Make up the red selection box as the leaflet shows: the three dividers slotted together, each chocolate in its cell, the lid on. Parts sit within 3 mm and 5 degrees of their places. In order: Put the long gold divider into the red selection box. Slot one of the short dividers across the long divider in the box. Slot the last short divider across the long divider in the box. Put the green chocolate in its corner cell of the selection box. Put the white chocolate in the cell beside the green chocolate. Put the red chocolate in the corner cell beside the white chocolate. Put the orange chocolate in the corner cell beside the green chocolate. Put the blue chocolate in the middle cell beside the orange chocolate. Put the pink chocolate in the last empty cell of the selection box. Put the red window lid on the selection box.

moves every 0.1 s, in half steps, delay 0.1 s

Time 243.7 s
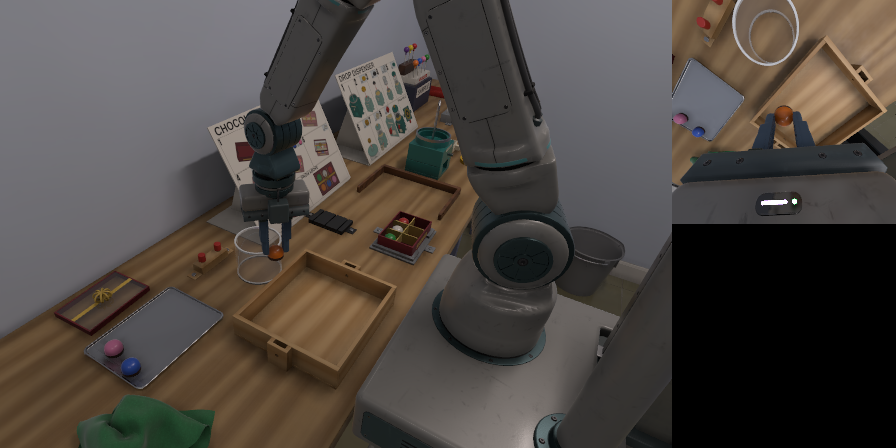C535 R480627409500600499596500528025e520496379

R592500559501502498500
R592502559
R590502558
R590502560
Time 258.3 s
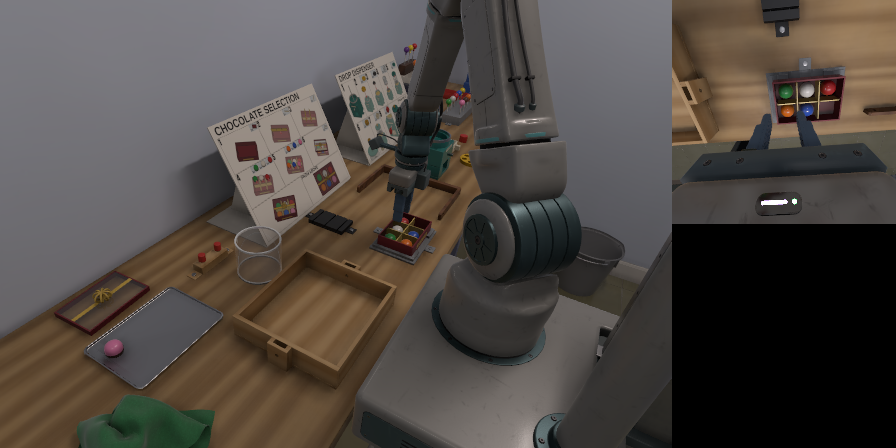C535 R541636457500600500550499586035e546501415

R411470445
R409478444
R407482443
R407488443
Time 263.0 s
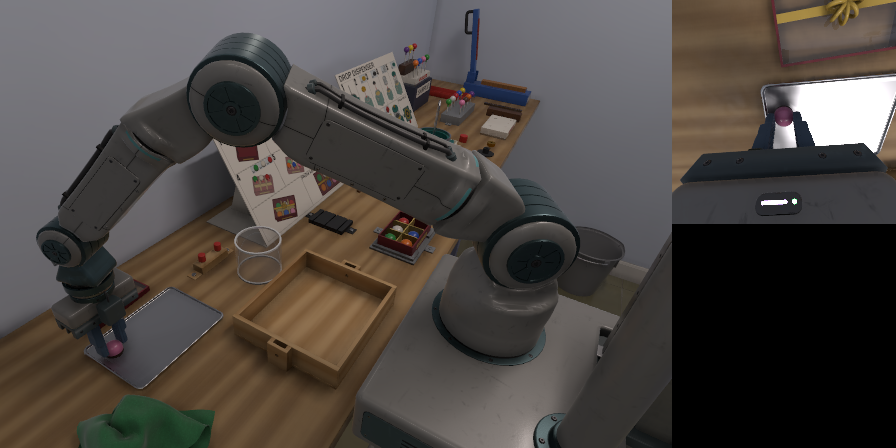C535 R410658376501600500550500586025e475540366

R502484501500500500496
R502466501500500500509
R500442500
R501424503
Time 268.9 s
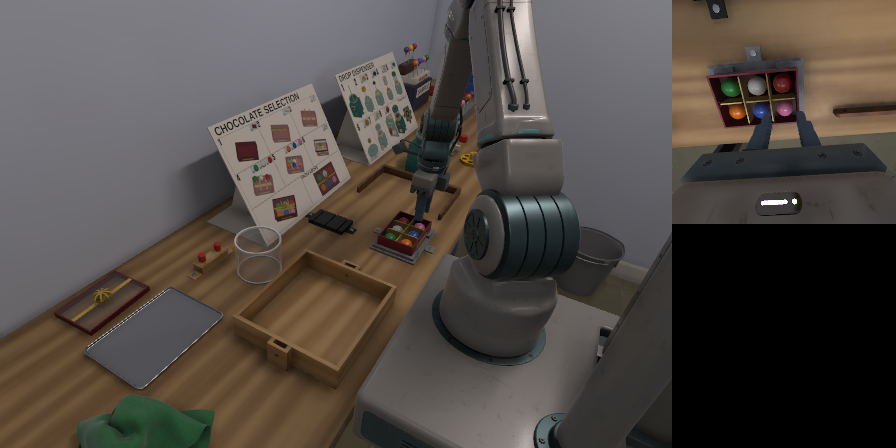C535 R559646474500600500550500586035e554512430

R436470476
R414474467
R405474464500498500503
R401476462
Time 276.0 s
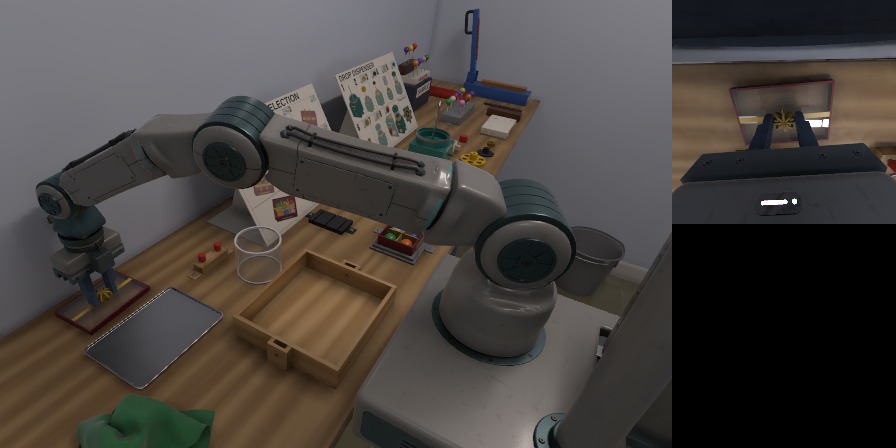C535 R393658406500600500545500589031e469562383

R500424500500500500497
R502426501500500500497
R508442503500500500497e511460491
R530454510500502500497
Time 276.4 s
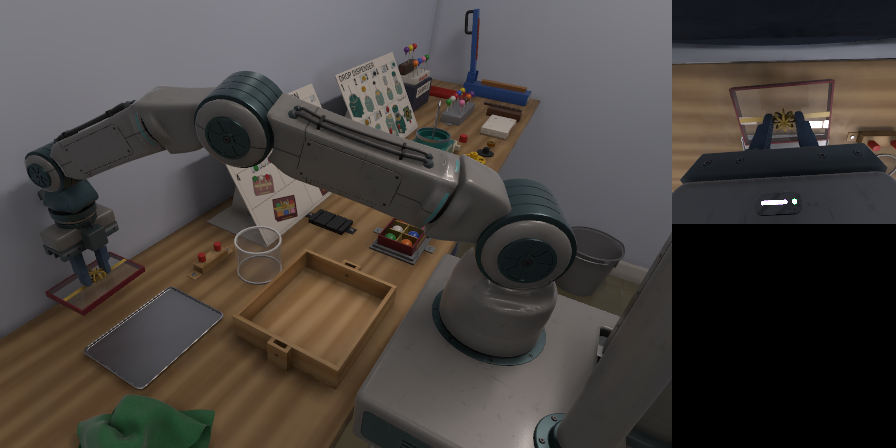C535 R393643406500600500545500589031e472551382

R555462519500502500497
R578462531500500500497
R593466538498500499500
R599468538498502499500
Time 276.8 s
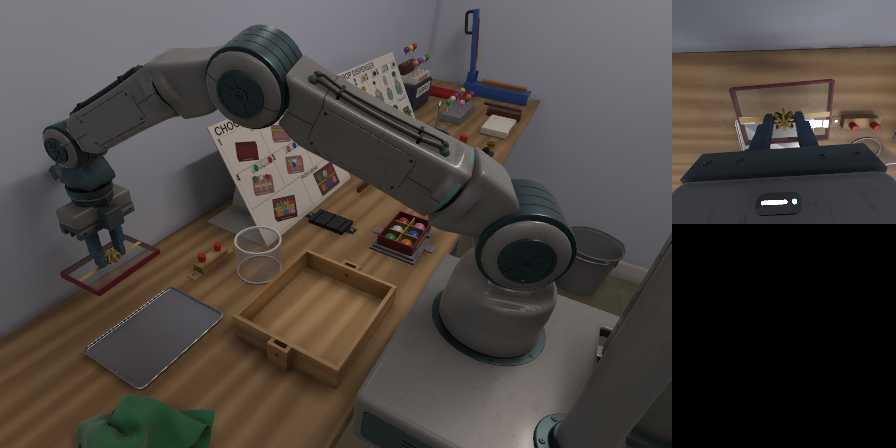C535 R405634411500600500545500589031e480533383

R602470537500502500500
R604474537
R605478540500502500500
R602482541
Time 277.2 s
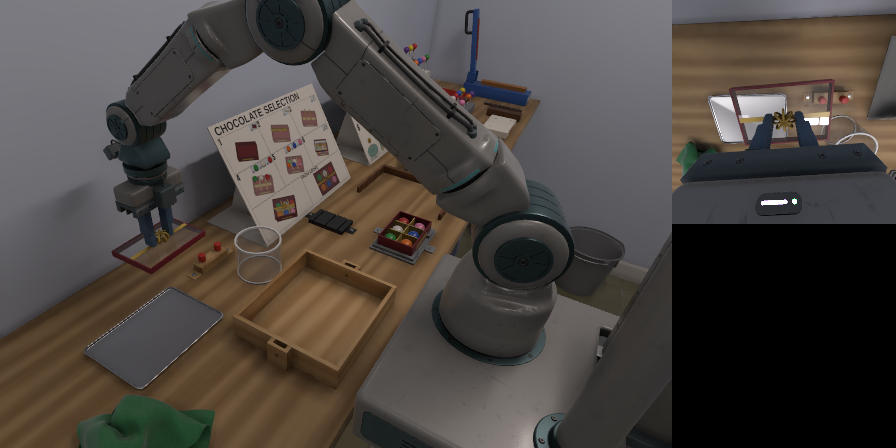C535 R424629418499600500546501589031e490521385

R602486541
R603490539500500500500
R605492540
R604494542500502500500
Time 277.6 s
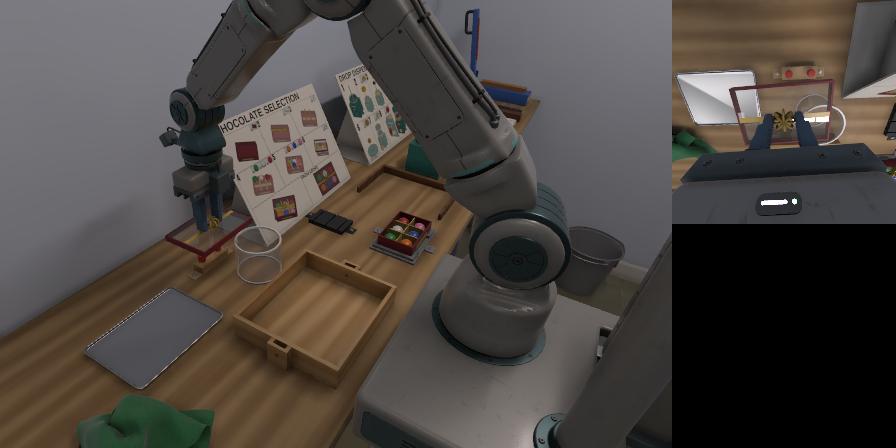C535 R446626426498600499547501588031e502510389

R604498542
R604500542
R604500542500502500500
R604500542
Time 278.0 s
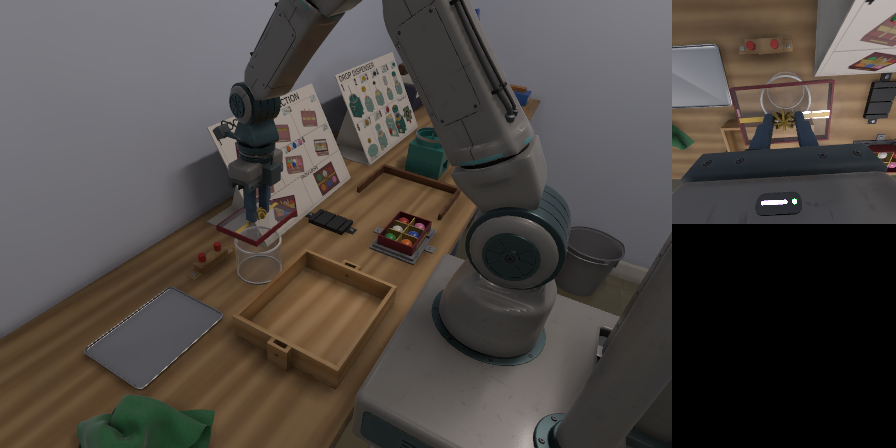C535 R471625436498600499547502588031e516502395

R604502542
R604504542500500500500
R604504542
R604506542500502500500
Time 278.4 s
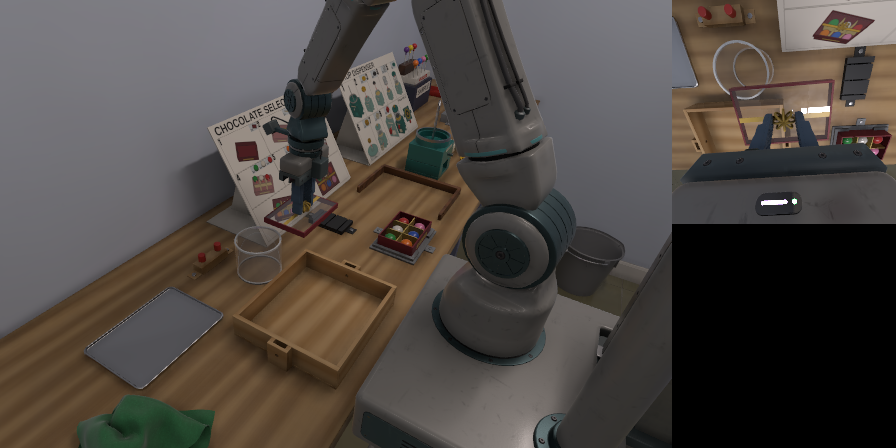C535 R490626444497600499548502588031e524499398

R602506541
R603508539500502500500
R604510542
R604512542
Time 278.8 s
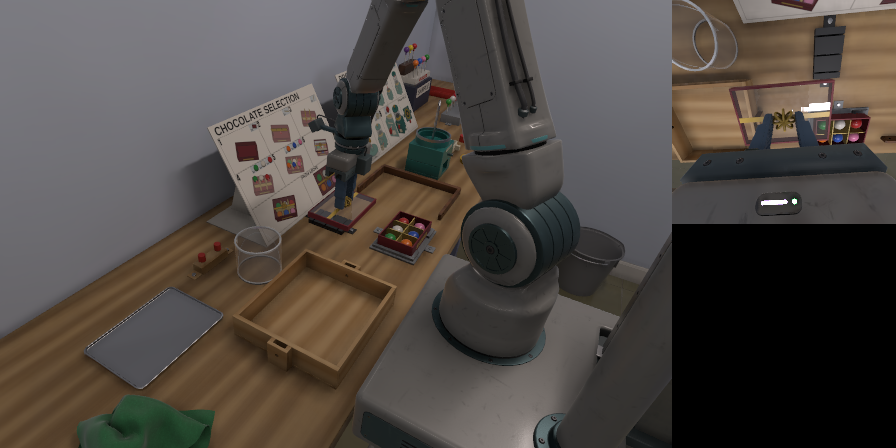C535 R512627453497600499549502587031e534498404

R604516542500500500500e537508536
R602520541499502502500e537514540
R598526542
R591538537
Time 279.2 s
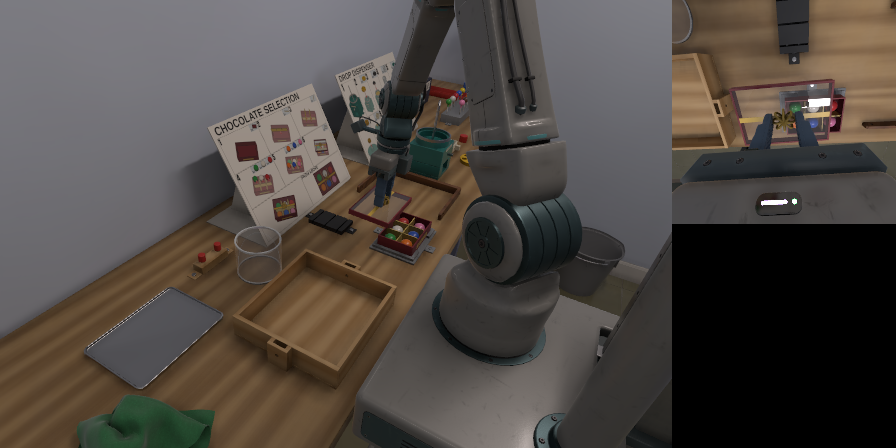C535 R536631463495600499550503587031e545501414

R578548531
R550552521
R524548510
R506540502
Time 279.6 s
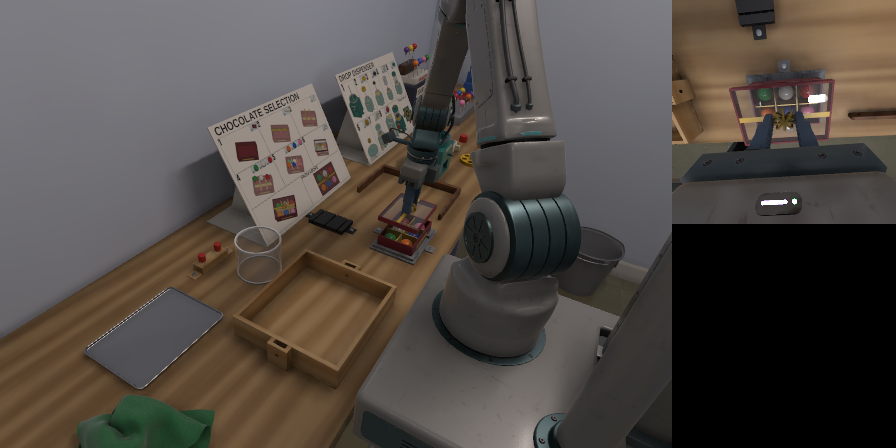C535 R550640468495600498550504587031e550506423

R500532500
R500518500
hold
hold
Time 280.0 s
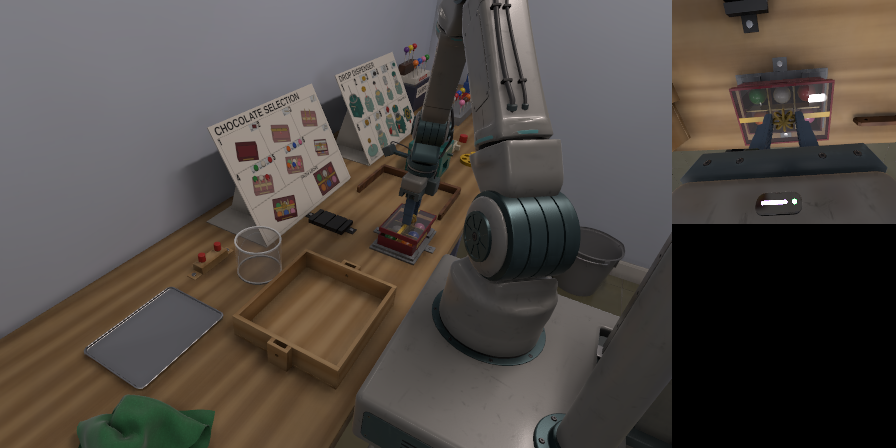C535 R551647469496600499550503587031e550510428

hold
R498502499500502500500
R496504499499502502500
R496508499
R496508499
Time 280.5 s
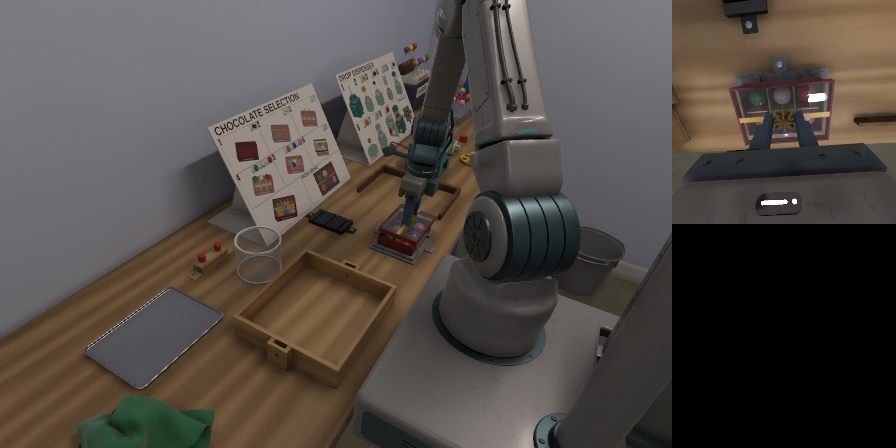C535 R550647468495600499551504586031e551511428

R496508499502500501500
R496506499
R498508499501500498500
R500510500499500496500
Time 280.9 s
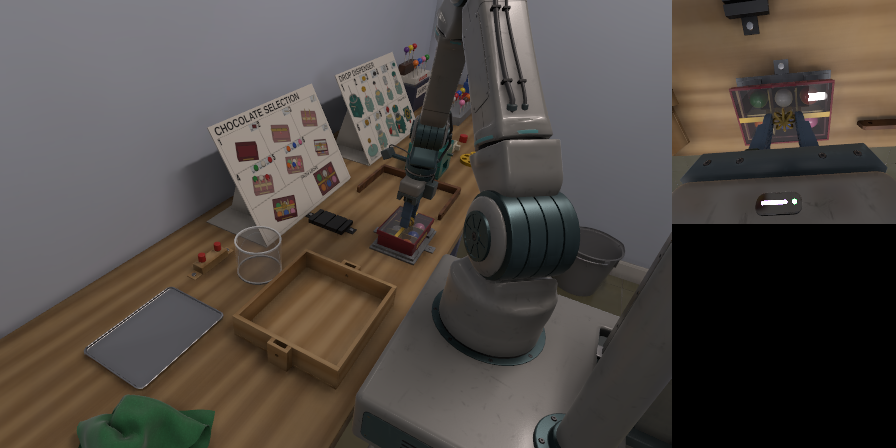C535 R549649468495600499551503586031e551511429

R500510500500500494500
R500510500500500494500
R500508500500500494500
R500506500
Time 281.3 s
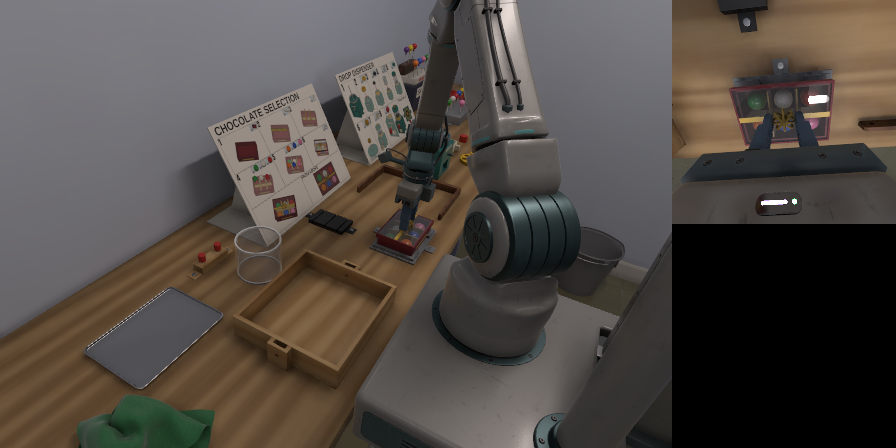C535 R549651468498600499551502586031e547513430

R498504499
R500500500
hold
hold
hold
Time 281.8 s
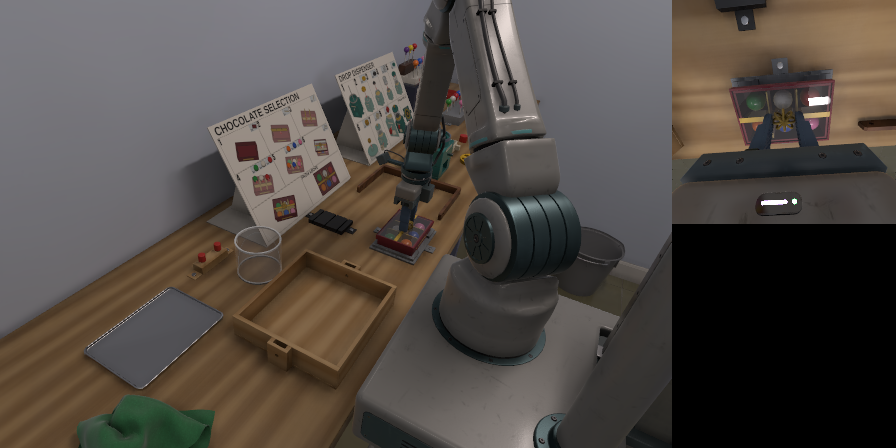C535 R549651468500600499551501586031e546513430

hold
hold
R500500500500500500515
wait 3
R500496500
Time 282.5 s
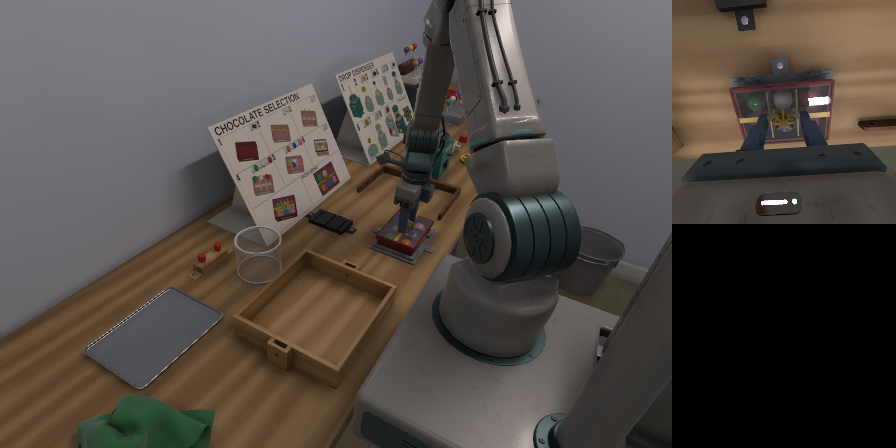C535 R549651468500600499551501586046e546513430

R500482500
R501464498502500501508
R500440494
R502422488500500500518
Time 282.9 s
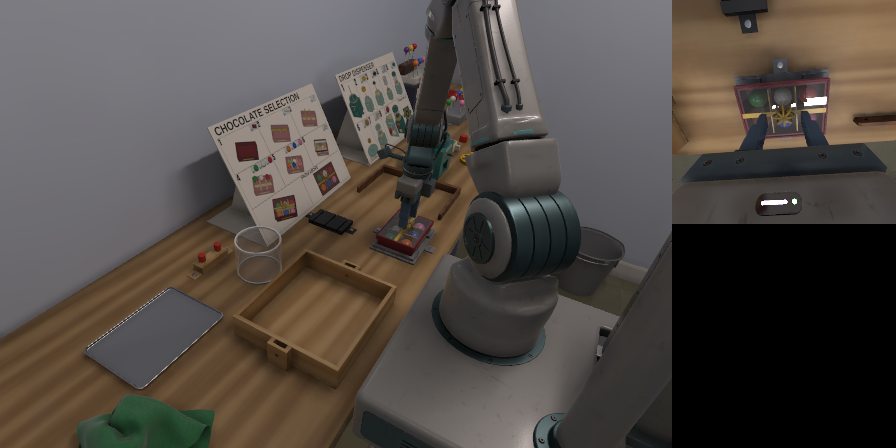C535 R550646468500600500551500586054e546511428

R504414476
R507420467500500500504
R506442468
R505466479
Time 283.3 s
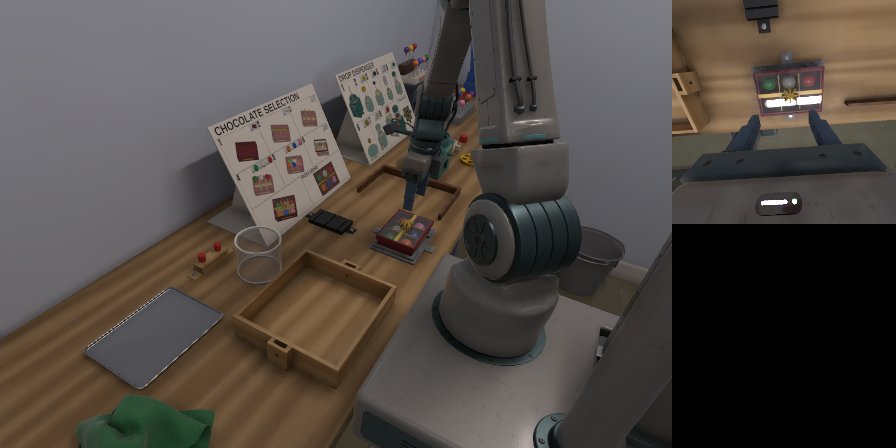C535 R551628462500600501551500586070e548498410

R501486490
hold
hold
hold
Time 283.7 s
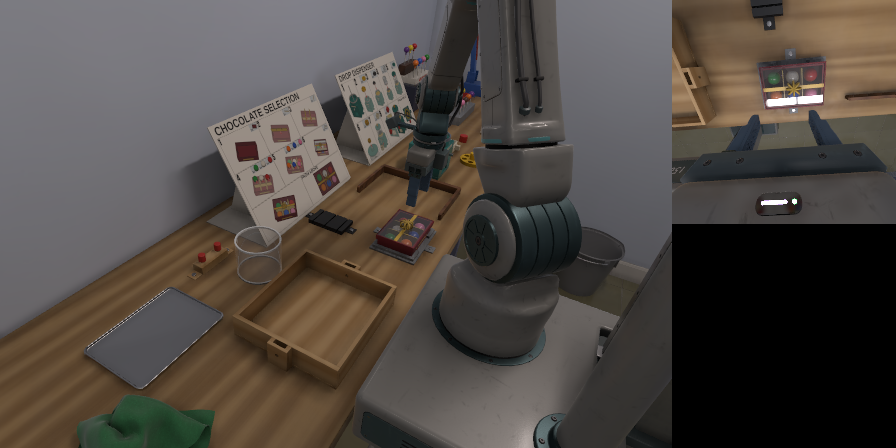C535 R551626461500600500551500586070e549497408

hold
hold
hold
hold
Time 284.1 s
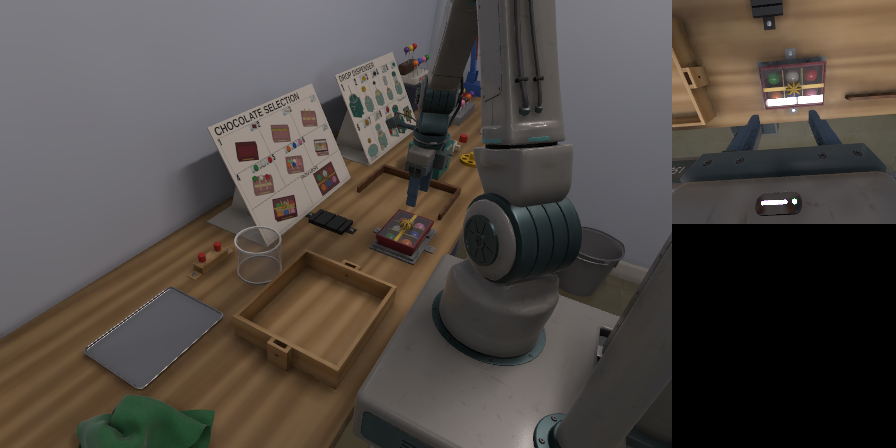C535 R551626461500600500551500586070e549497408

hold
hold
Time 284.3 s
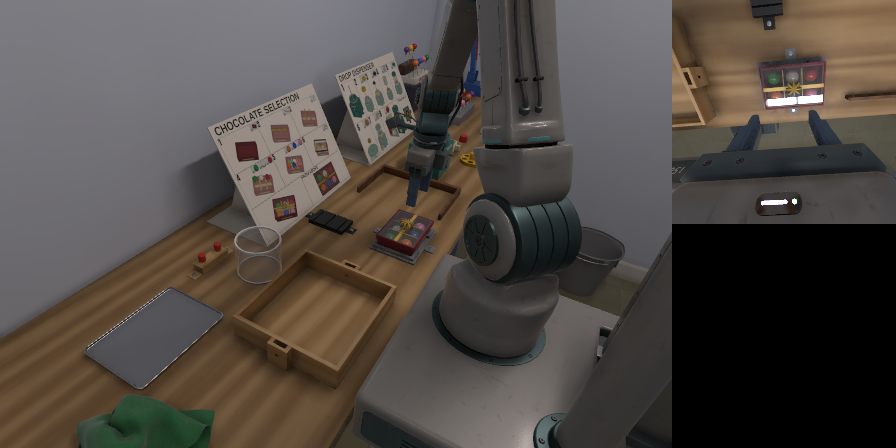C535 R551626461500600500551500586070e549497408

hold
hold
hold
hold
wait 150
done
